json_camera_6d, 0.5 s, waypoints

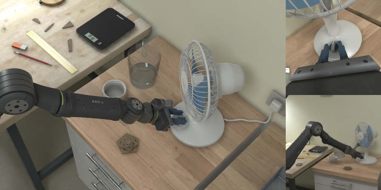R 140 82 1402, 81 13 58, 27 78 -56, 31. Camera 1202, 3 -59 -81
{"arm": {"position": [0.140, 0.082, 1.402], "rotation": [0.524, -0.610, -0.594, 0.273, 0.782, -0.561], "gripper": 0.031}}

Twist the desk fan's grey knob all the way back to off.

{"arm": {"position": [0.140, 0.083, 1.402], "rotation": [0.500, -0.666, -0.554, 0.410, 0.745, -0.526], "gripper": 0.043}}
